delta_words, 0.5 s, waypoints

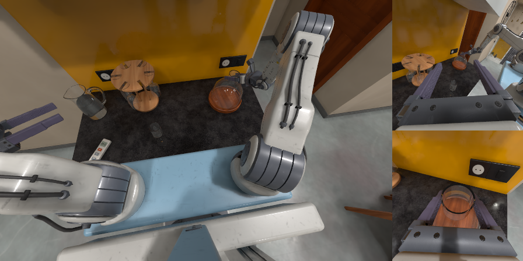R 210 618 673, -43 55 71, 89 12 44, 67. L -373 317 213, 68 16 71, 72 -32 -62, 80. Camera 1611, 0 89 45, 100 0 0

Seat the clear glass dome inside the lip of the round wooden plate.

R left 10 down 9 near 5 tipaway 3 tipright 6 close 10 L right 0
